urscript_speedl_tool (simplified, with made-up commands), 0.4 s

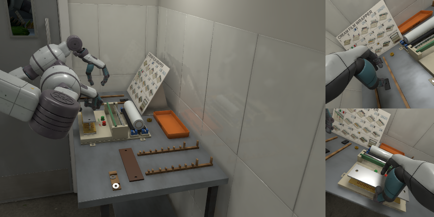R -335 577 1293, -6 98 18, 96 0 29, 29, tips 24 24 136, 25 92 137, 9 56 79. L -353 540 1619, -1 100 -1, -96 -1 -29, 40, tips 22 -28 153, 34 -88 154, 9 -88 154. Base. Camera 1476, 2 39 92, 100 -5 0

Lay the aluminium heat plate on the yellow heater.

right: speedl(in_tool([-0.006, 0.000, 0.014, 0.00, 0.00, 0.00]), a=5)
right: rq_move(224)
right: set_thumb([0.000, 0.000, 0.000])
right: set_index([0.000, 0.000, 0.000])
right: set_middle([0.000, 0.000, 0.000])
left: speedl(in_tool([0.000, 0.000, 0.000, 0.00, 0.00, 0.00]), a=5)
left: rq_move(170)
left: set_thumb([0.000, 0.000, 0.000])
left: set_index([0.000, 0.000, 0.000])
left: set_middle([0.000, 0.000, 0.000])
set_base([0.000, 0.000, 0.000])
